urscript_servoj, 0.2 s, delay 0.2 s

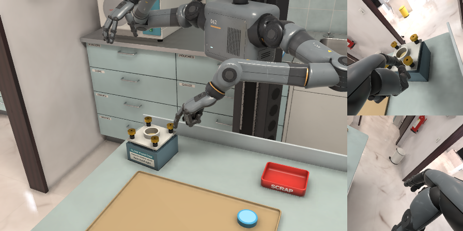R joints 40 70 -5 138 71 -105 58, 477 -224 1187, 1 0 -100, 100 0 1, 96, tips 17 -13 122, 29 106 123, 6 107 125, -18 107 121. L joints 12 79 -17 134 67 -57 19, 496 226 981, 0 -1 -100, -83 55 -1, 0, tips 35 -77 94, 30 -110 120, 6 -40 65, -13 -38 60. Torso joints 663. Base. Camera 1142 962 1570, -53 -70 -49, -78 62 -3
servoj([0.6932, 1.2248, -0.0916, 2.4152, 1.2399, -1.8277, 1.0131]) # right
rq_move(0) # right
set_thumb([0.017, -0.013, 0.122]) # right
set_index([0.029, 0.106, 0.123]) # right
set_middle([0.006, 0.107, 0.125]) # right
set_ring([-0.018, 0.107, 0.121]) # right
servoj([0.2059, 1.3789, -0.3049, 2.3384, 1.1756, -0.9953, 0.3388]) # left
rq_move(255) # left
set_thumb([0.035, -0.077, 0.094]) # left
set_index([0.030, -0.110, 0.120]) # left
set_middle([0.006, -0.040, 0.065]) # left
set_ring([-0.013, -0.038, 0.060]) # left
set_torso([0.663])
set_base([0.000, 0.000, 0.0000])

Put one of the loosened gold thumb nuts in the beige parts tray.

servoj([0.6891, 1.2256, -0.0882, 2.4139, 1.2399, -1.8266, 1.0096]) # right
servoj([0.3673, 1.3181, -0.3866, 2.3228, 1.1674, -1.0876, 0.3954]) # left
set_middle([0.006, -0.041, 0.065]) # left
set_ring([-0.013, -0.037, 0.060]) # left
set_base([0.000, 0.000, -0.0002])
